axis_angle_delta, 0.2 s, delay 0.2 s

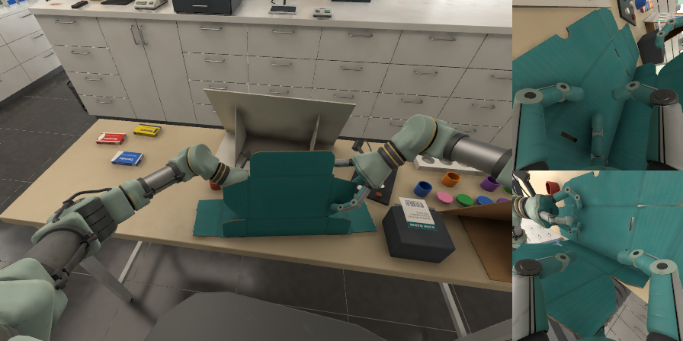R 539 -73 114, -24 65 -72, -32 -75 -58, 66, tips 0 -42 144, 35 21 144, -36 20 144. L 549 91 23, 8 -81 -58, 10 -57 81, 44, tips 0 30 133, 26 -15 133, -26 -15 133. Base. Camera 102 18 610, 68 16 -71, 23 -97 0

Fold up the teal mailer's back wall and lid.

right position: -4.0 -0.2 1.1; rotation: 0.58 -0.46 0.67 18.4; gripper: 6.6; thumb: 0.0 0.0 0.1; index: 0.0 0.0 0.0; middle: 0.0 -0.1 -0.1
left position: -0.1 0.0 -0.9; rotation: -0.32 0.94 -0.06 1.7; gripper: 5.4; thumb: 0.0 0.0 0.0; index: 0.6 -1.6 0.2; middle: 0.0 0.0 0.0
base: 0.0 0.0 0.0
